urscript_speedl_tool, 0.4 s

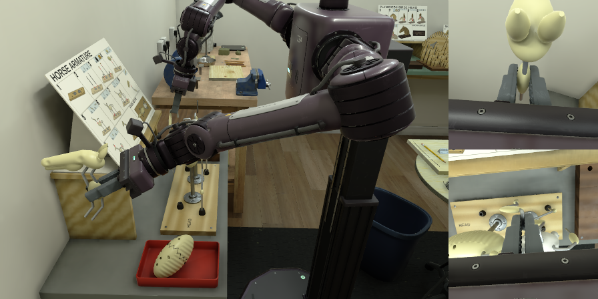R -153 435 1049, -26 97 1, 1 0 100, 4. L -255 412 556, -88 41 -22, -24 0 97, 14. Base. Camera 705, 1 49 87, 100 -2 0

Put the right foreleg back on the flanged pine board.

speedl(in_tool([-0.040, -0.168, 0.015, 0.00, 0.00, 0.00]), a=5) # right
rq_move(255) # right
speedl(in_tool([0.000, -0.002, 0.000, 0.00, 0.00, 0.00]), a=5) # left
rq_move(255) # left
set_base([0.000, 0.000, 0.000])
